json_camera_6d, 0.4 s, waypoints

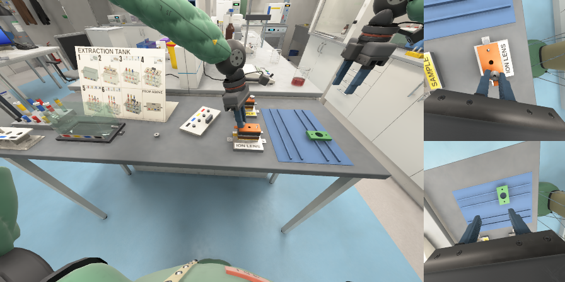R 430 -182 461, 1 72 69, -7 69 -72, 60. L 108 -67 509, 28 79 55, -49 61 -63, 20. Base. Camera 390, 0 -72 -69
{"right": {"position": [0.430, -0.182, 0.461], "rotation": [0.998, 0.042, -0.051, -0.066, 0.691, -0.720], "gripper": 0.060}, "left": {"position": [0.108, -0.067, 0.509], "rotation": [0.830, 0.094, -0.550, -0.485, 0.608, -0.628], "gripper": 0.020}, "base": [0.000, 0.000, 0.000]}

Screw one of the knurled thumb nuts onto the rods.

{"right": {"position": [0.430, -0.182, 0.461], "rotation": [0.998, 0.041, -0.052, -0.066, 0.691, -0.720], "gripper": 0.060}, "left": {"position": [0.108, -0.067, 0.509], "rotation": [0.830, 0.094, -0.550, -0.485, 0.608, -0.628], "gripper": 0.031}, "base": [0.000, 0.000, 0.000]}
